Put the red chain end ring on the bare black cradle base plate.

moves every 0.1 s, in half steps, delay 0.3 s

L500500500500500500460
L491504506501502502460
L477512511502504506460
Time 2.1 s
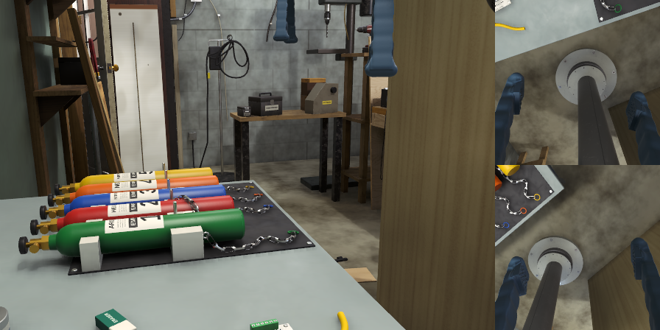C513 R519489526500600500525500597124e560407455 L539505402500600500525500597124e562425323

L450526526507508512500
L419542541509512518500
L397554554511516522460
L381562563511518523460
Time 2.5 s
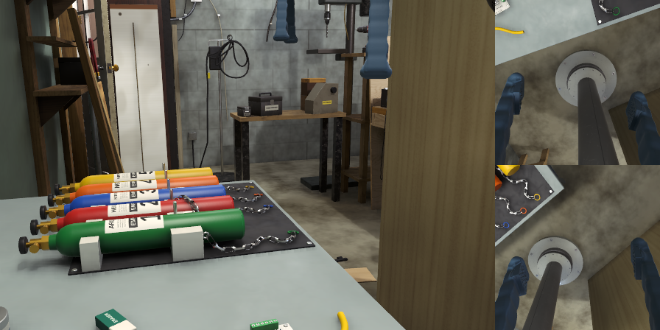C513 R519489526500600500525500597124e560407455 L537506403498600501526500597122e562426324

L374564567512518525460
L370566569513518527473
L368566570513518527500
L370566569513518527500
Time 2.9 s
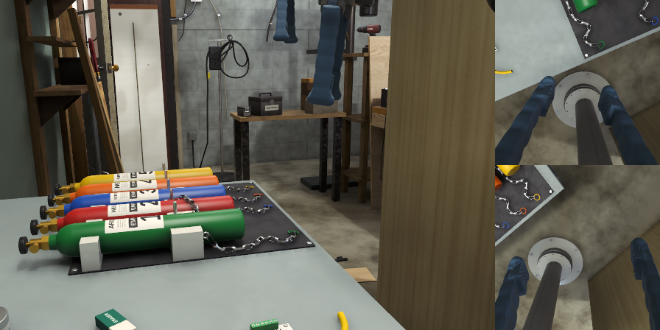C513 R519489526500600500525500597124e560407455 L520515412488599507534498594041e557432330

L368566570513518527500
L370566569513518527500
L372568568515518526500
L374568567516518528500
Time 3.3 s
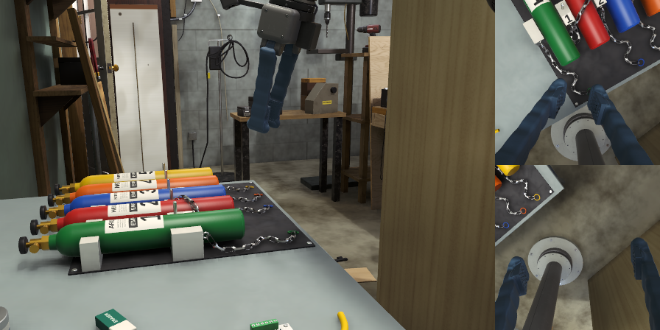C513 R519489526500600500525500597124e560407455 L499525423476596515544497590028e551443339

L388572560514518529500
L410576549514518529500
L434574535512516525500
L453564523511514522500
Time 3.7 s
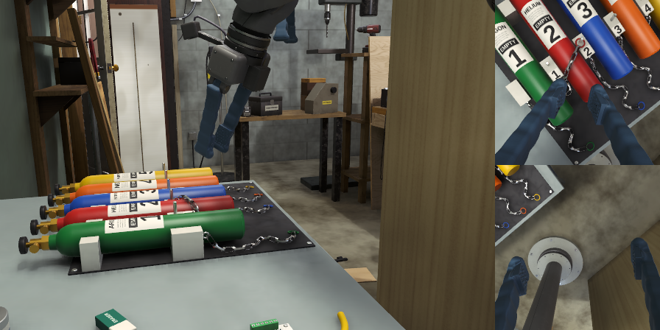C513 R519489526500600500525500597124e560407455 L478537434465590525554497584028e547458350

L472546516
L484524509504504509500
L493510505
hold
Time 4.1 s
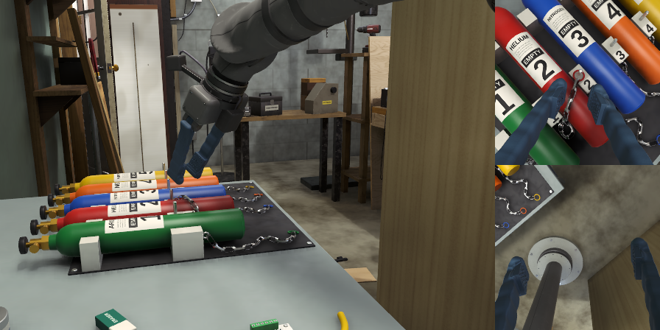C513 R519489526500600500525500597124e560407455 L467548440457584534561499579028e547471356

hold
L500500500
hold
L501504497
